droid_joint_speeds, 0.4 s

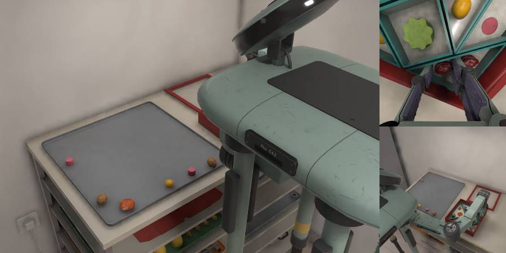R joints 90 97 -87 88 -83 94 -120, 616 -408 32, 0 0 -100, 89 46 0, 35. Torso joints 587. Base. Camera -371 615 868, 68 -49 -55, -59 -81 -1

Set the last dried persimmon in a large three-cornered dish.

[0.03, 0.12, 0.11, 0.10, 0.13, 0.10, 0.24, 0.52, 0.000, 0.000, 0.000, 0.000]
